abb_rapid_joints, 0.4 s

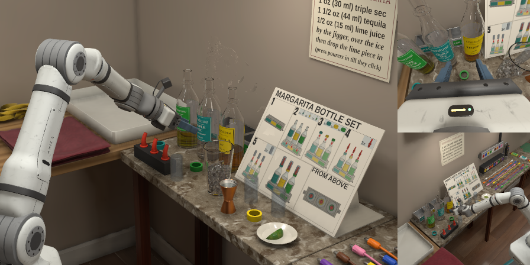R joints -48 32 94 -82 35 -72, 622 438 156, 83 8 -55, 8 -100 -1, 59. Torso joints 398. Base. Camera 23 -1228 865, 33 86 -38, 93 -36 0
MoveAbsJ [-48.2,31.9,94.5,-82.2,35.1,-71.6], vmax, fine, tool0;
g_MoveTo 58.8;
Set_torso [397.7];
Set_base [0.0,0.0,0.0];

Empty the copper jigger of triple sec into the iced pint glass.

MoveAbsJ [-45.6,25.3,111.7,-88.3,39.5,-56.6], vmax, fine, tool0;
g_MoveTo 49.8;
